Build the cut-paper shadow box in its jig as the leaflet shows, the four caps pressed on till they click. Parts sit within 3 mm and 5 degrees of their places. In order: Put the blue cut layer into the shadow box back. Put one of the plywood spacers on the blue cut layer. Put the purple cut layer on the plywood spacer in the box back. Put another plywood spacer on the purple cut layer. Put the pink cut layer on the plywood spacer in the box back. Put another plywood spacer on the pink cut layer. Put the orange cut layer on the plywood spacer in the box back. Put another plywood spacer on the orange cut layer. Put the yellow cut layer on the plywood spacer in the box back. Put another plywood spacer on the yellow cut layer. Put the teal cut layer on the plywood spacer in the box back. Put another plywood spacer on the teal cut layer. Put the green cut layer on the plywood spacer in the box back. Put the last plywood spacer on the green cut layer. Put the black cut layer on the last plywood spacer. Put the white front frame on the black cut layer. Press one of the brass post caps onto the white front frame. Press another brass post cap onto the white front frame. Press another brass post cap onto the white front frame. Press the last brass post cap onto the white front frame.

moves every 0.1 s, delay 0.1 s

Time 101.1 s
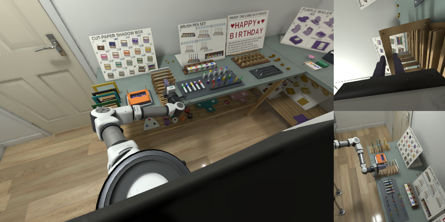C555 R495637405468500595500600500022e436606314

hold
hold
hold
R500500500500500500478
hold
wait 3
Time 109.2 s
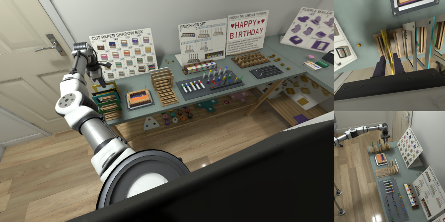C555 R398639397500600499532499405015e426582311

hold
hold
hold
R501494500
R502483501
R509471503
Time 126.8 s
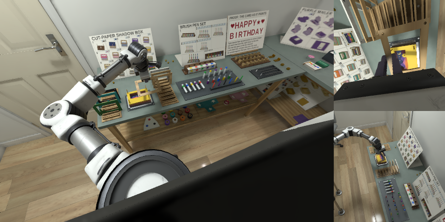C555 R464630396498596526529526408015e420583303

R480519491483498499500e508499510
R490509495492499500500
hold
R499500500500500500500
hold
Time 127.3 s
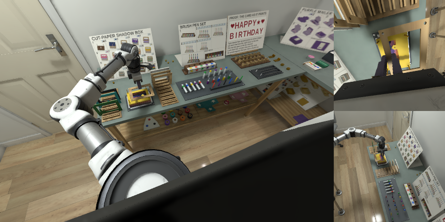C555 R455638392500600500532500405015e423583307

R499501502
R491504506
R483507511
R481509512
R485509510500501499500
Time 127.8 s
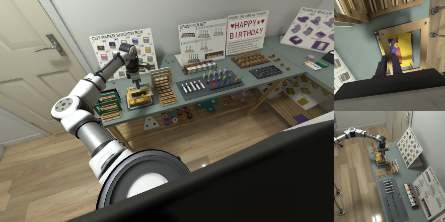C555 R452640394500600500532500405015e424584308

R491509506
R496510503
R499513501
R500517500
R500521500
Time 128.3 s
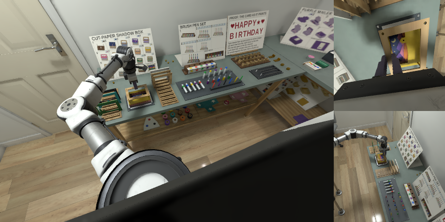C555 R447645397501600499532499405015e425586309

R500521500e501507500
R500514500
R500505500
hold
hold
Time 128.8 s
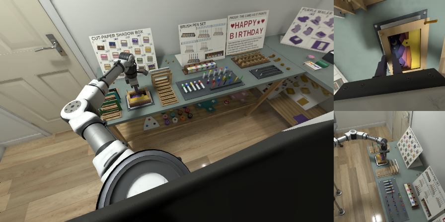C555 R447652397501600500531499405015e426589309

hold
R500501500500500500510
R500501500500500500507
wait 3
R500500500
R500496500
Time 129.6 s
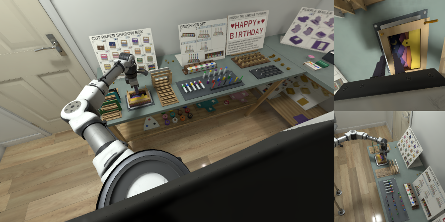C555 R447653397501600500531499405022e426589309

R500486500
R497474498
R487463492
R474459485500499501500e484479483
R462462479e480478476
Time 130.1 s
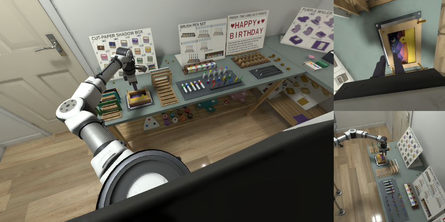C555 R445643396501600500531499405022e424586308

R455468475
R451477472500500500500
R449485471
R447495472e483495467
R450504474
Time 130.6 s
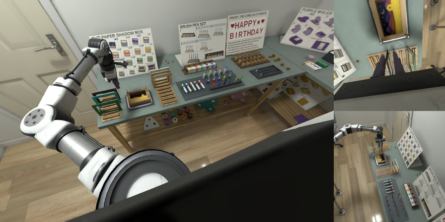C555 R423629383500600500532500405022e413579293

R460514479
R473519486
R486523493500500501500
R495521498
R499514500
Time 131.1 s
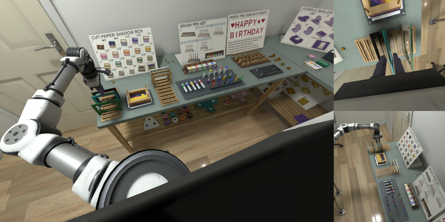C555 R406634373500600500532500405022e409580283

hold
hold
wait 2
R500500500500500500478
hold
hold
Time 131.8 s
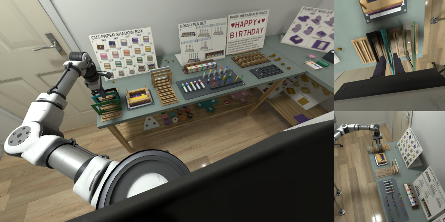C555 R405638373500600500532500405022e409582283

hold
hold
hold
R501497500
R502487501
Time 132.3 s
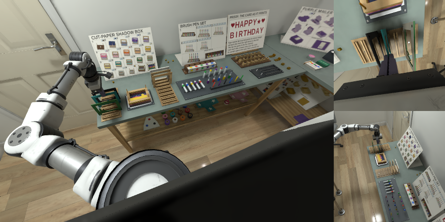C555 R405638373500600500532500405002e409582283

R506476502
R518465506
R530458510e504479512
R538454512e507476516
R543454512e509476518
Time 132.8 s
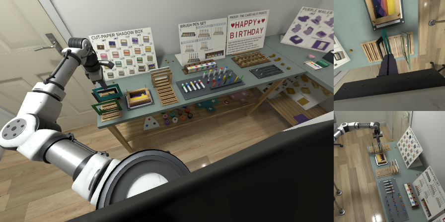C555 R414622376499600500532500405002e410577286

R551461510502500500500e508481515
R557471508505500501500e506485510
R562488503509500502500e502497504
R566501499511500502500e501505503
R567508496511500502500e501506503
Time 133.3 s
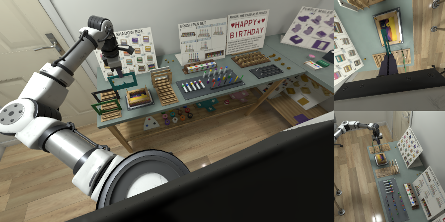C555 R442608380496600509532510406002e413568292

R567512497511500503500e505506510
R566516500511500503500e509507517
R564522503510501503500e513507523
R560527508508501502500
R557533511507500501500
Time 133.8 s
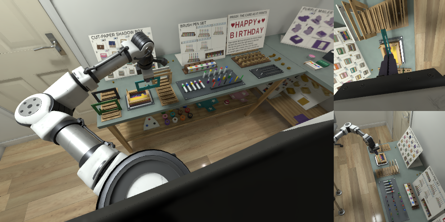C555 R475616380491596528531529409002e416571298

R553536514506500501500
R547535515505500501500
R536528512504500501500e522511524
R524519508
R512509504
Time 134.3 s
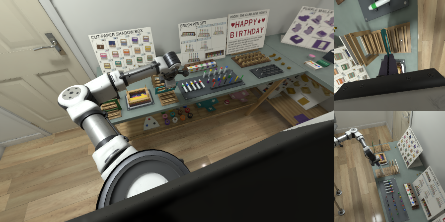C555 R498632387488592537530538413002e429578314

hold
hold
hold
R499503500500500501500
R499505500500500502500
R499506500
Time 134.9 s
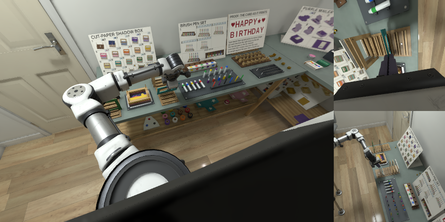C555 R500633388488592537530539413002e431579317

R500505500
R500504500499499500500
R500502500497499499500
R498500505491500497500
R496499511485500495500
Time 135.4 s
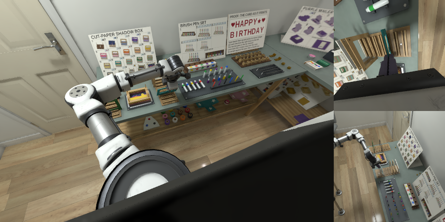C555 R500635388487593535530538412002e432580317

R495500515482500494500
R496502515482500494500
R495505514484500494500e517502513
R496507512486499495500e517503512
R497506507491500497500e511502507
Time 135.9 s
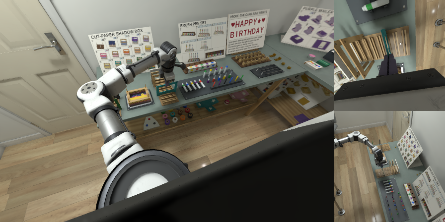C555 R497636394497600507532508406002e439581323

R499503502497500499500
hold
hold
R500502500500500500520
hold
hold
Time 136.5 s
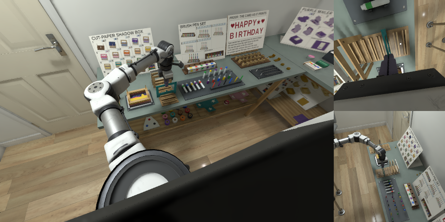C555 R497638396499600500533500405002e442583325

hold
hold
hold
R499498500
R499486500
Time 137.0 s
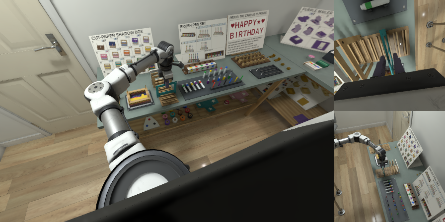C555 R497639396499600500533500405022e442583325

R500474500502500500500
R504475499513503501500
R508485497525506502500e474494480
R510493495533507502500e468499474
R511495495535508502500
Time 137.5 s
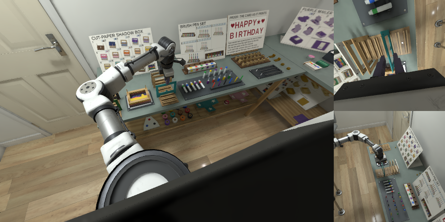C555 R498631396498599517529517406022e436580321

R512498494535508503500
R511497495535506504500
R508502496535502506500
R504507498535498508500
R501511500534493510500
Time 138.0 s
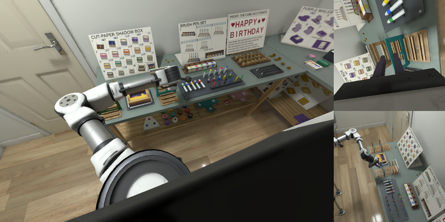C555 R503628393497570571516571431022e425584310

R498513500533489511500
R497513500532488512500e525531515
R497512500531488511500e528528516
R498509499526490509500
R499508498518493507500
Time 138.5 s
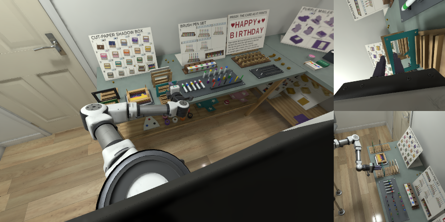C555 R503635393475518595506598483022e434601314

R499503499510496504500
hold
hold
R500500500
hold
R497500504499500500500
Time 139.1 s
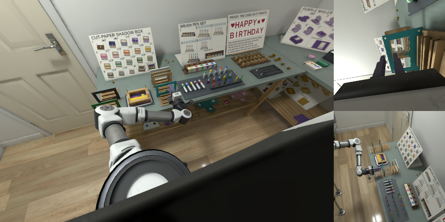C555 R503637392468500595500600500022e439606317

R491499510497500499500
R485498515496500499500
R485499516495500499500
R488500512496500499500
hold
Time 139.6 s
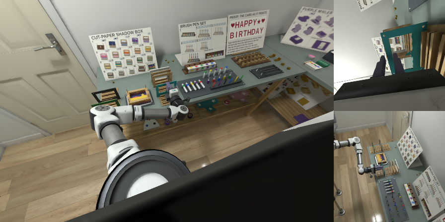C555 R498636397468505595501600495022e436604315

hold
R500499500
hold
hold
R500500500500500500478
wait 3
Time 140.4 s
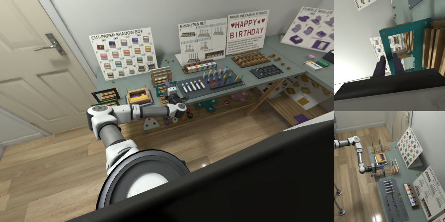C555 R496636399468507595502600493022e435603314

hold
hold
R500498500
R500489501499500500500e498491502
R498478501497500499500e494484501
R492474499488500496500e485478494
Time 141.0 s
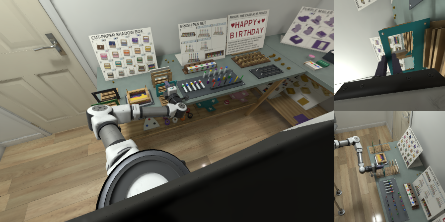C555 R496635399468507595502600493015e435602314

R487475495479500493500e478476487
R483476492472500490500e477473484
R482477491468500489500e478471484
R479481491467501489500
R477488491467501489500
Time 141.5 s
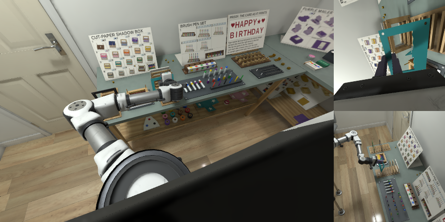C555 R490622396471545584514589457015e425589309

R471499493466500488500
R466508495466500488500
R460520496466500488500
R456529497467500489500
R456534498469500489500
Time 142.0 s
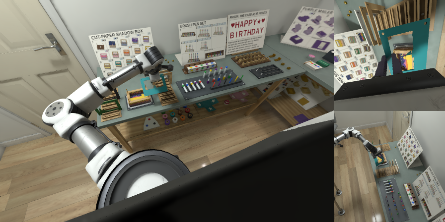C555 R474622393485589543528546416015e420583304

R460533499473500491500
R469526498479500493500
R479518498486500496500
R489508499493500498500
hold
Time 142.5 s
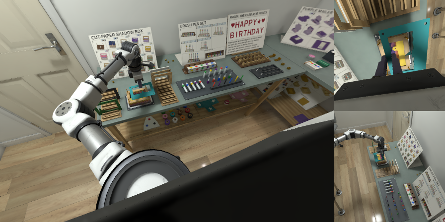C555 R456636392500600502532502405015e423587307

R500500500
hold
hold
hold
R491504506e501497502
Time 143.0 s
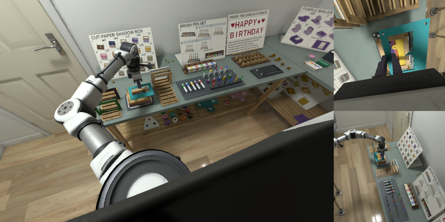C555 R455637392500600500532500405015e424587307

R484508511
R481509512
R484510510
R490510507
R496510503
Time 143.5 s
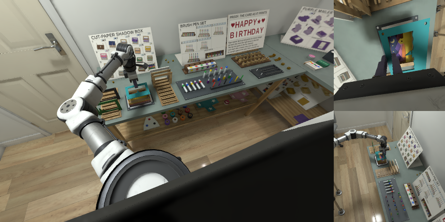C555 R448641397501600500532500405015e425587309

R499511501
R499514500
R500517500
R500518500
R500512500
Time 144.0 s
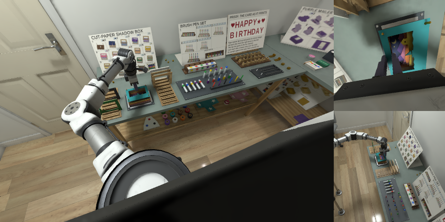C555 R448648397500600500532500405015e426590309

hold
hold
R500501500500500500510
R500501500500500500507
hold
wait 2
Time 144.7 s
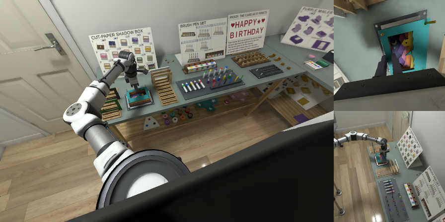C555 R447650397500600500532500405018e426592309

hold
R500497500
R501485500e498490500
R503473501502500500500e496485499
R512465504511501503500e489486489
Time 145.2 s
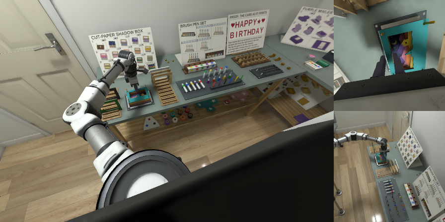C555 R448647397500600500532500405022e425589309

R524465507521502506500e485491483
R533469510529503508500e484496480
R538474512533504509500
R540477512534504509500
R540477511534503509500
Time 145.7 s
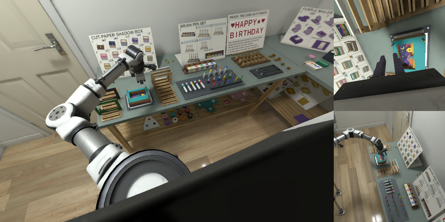C555 R460633401490592537526538411022e419587302

R539480511534503509500
R538485511534502509500
R535497512534500510500
R533508513534497510500e521539512
R530521514534495509500e529546514
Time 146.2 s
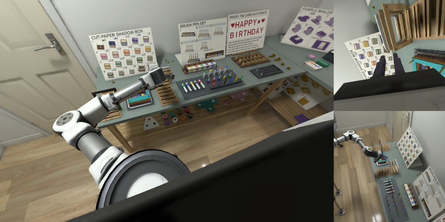C555 R479624407480553583512585449022e421596301

R526529514532494509500e535547515
R519529514526494508500e534540514
R512521516519495506500e529527513
R502511519511497503500e519512511
R496504520
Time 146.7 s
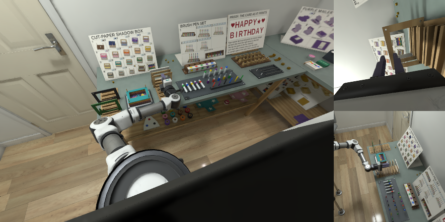C555 R491635414469504595502600496022e436616308

R495500513
R498500505
hold
R499500500
hold
R500500501500500501500
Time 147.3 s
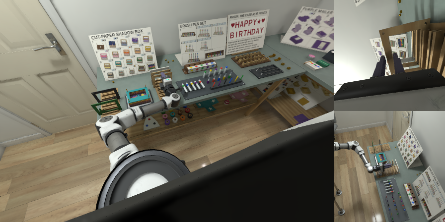C555 R490636420468500595501600500022e439616311

R500500502
R500500502
hold
hold
R500500500500500500478
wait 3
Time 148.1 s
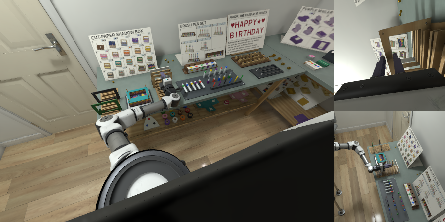C555 R490636420468500595500600500022e439616311

hold
hold
R500498500
R500488499499501500500
R498477498496501499500
R493473493487503495500
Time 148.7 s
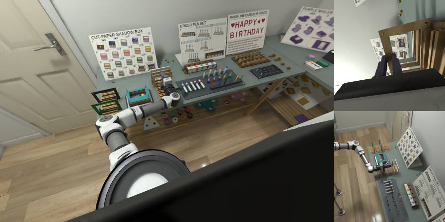C555 R490634420468500595500600500015e439615311

R489474487478504491500e472470490
R486475482472506488500e468461487
R486476480468507487500
R484480479466507487500
R483486478466506487500
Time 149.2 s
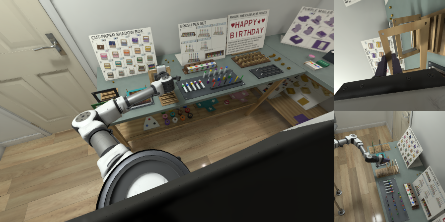C555 R485622414478540589514592462015e426600306

R477497478465504488500
R472507478464502489500
R466520479463499491500
R462530478463497493500
R461535478465496495500e505494508
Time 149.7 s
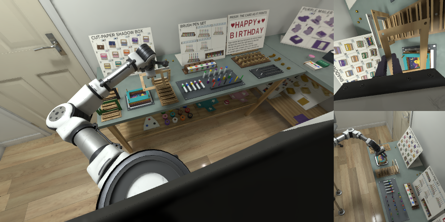C555 R472622402495587549525549416015e420586303

R463534479469497497500
R471527483476497498500
R480519487483498499500
R490509493491499500500
hold
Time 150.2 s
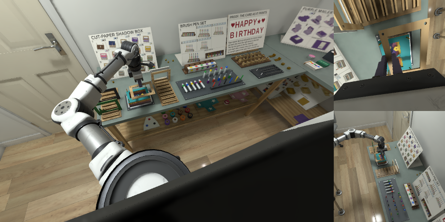C555 R456636392500600503532503405015e423586307

hold
hold
R492504506
R484508511500500499500
R481510513
